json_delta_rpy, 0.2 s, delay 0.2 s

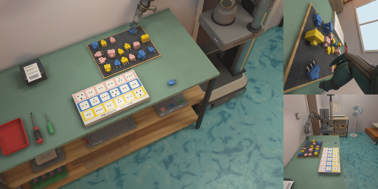R 605 -196 73, 35 -36 -87, 71 70 0, 34, tips 13 7 104, 13 71 106, 6 37 62. Base. Camera 1089 1043 1415, -20 -48 -85, -90 43 -3

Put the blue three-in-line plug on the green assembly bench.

{"arm": {"position": {"x": -0.6, "y": -0.2, "z": -14.0}, "rotation": {"roll": 0.0, "pitch": 0.0, "yaw": 0.2}}}
